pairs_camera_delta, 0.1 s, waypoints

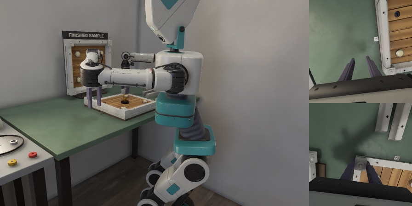R -220 -91 1669, -6 95 30, 78 23 -58, 41. L -317 8 1179, -6 95 31, 65 -20 74, 45. Base. Camera 476, 6 -95 -30

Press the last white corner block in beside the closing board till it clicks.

R: position x=+0 y=+1 z=+0 rotation rx=+0.0 ry=+0.0 rz=+0.0 grip=+12 | L: position x=+0 y=+1 z=+0 | base forward=+0 left=+0 turn_left=+0.0
